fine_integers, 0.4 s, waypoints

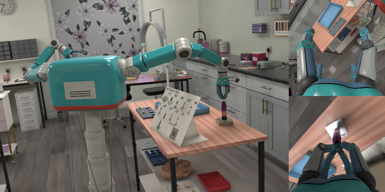R 201 -796 174, 1 -1 -100, -52 85 -1, 4, tips 0 -7 121, 10 0 122, 0 10 122, -8 0 121. L 389 222 434, 9 -76 -64, -96 -23 14, 126, tips 0 73 123, 73 0 123, 0 -73 123, -73 0 123. Base. Camera -1762 -783 658, 95 24 -22, 22 -97 -9
20119,-79624,17387,-8521,30173,-122,385,0,-721,12099,968,0,12165,0,1004,12189,-754,0,12092,38871,22220,43353,19321,-14202,7615,12610,0,7271,12312,7280,0,12308,0,-7280,12308,-7278,0,12309,0,0,0

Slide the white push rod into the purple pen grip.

20391,-79694,16560,-8521,30174,-123,0,100,1779,10199,-2834,100,8262,200,-2895,8091,2546,200,9192,38888,22218,43347,19320,-14197,7609,12610,0,7274,12311,7282,0,12307,0,-7281,12307,-7282,0,12307,-13,-1,-1
